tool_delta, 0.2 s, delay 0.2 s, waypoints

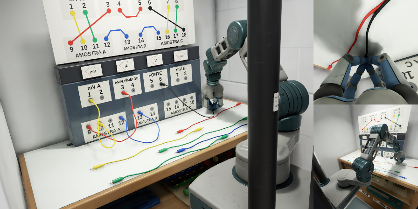R 251 417 1288, 6 89 46, -63 -33 70, 1, tips 0 -12 157, 13 0 157, 0 8 155, -10 0 155. Base. Camera 441, -3 28 96, 99 10 0

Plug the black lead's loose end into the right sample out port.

R495505488500500500499t500519489i472500482m500477484r523500484 B500500500
